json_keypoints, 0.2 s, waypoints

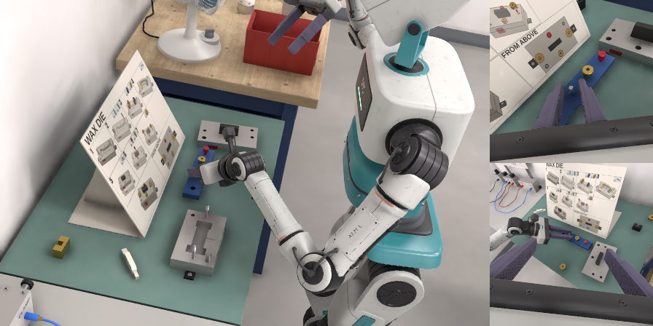R 330 -250 342, 57 51 -65, 37 -86 -35, 128. L 506 -51 37, 48 -59 -64, -77 -64 0, 29. Base. Camera 424 1259 1150, -2 -78 -63, -99 -7 13
{"right": {"points": [262.1, -310.9, 419.7, 302.6, -186.3, 367.7, 357.8, -313.6, 316.2]}, "left": {"points": [447.7, 20.4, 114.1, 487.1, -66.3, 37.1, 524.7, -35.3, 36.9]}, "base": [0.0, 0.0, 0.000]}

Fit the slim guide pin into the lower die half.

{"right": {"points": [261.9, -311.0, 419.8, 302.4, -186.4, 367.8, 357.6, -313.7, 316.3]}, "left": {"points": [447.8, 20.4, 114.4, 498.3, -57.1, 37.4, 513.7, -44.4, 37.3]}}
